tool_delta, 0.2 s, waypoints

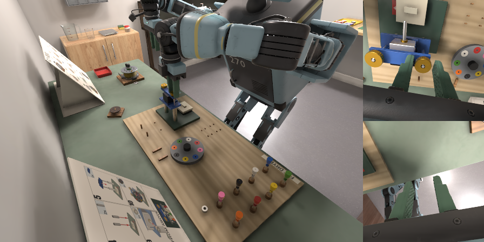R -132 290 902, 0 100 0, -50 0 87, 32. L -40 358 601, 0 100 0, 49 0 -87, 31. Base. Camera 522, -2 64 77, 100 3 0

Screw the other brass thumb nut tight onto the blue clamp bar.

R500500500 L500500500500499443500 B500500500
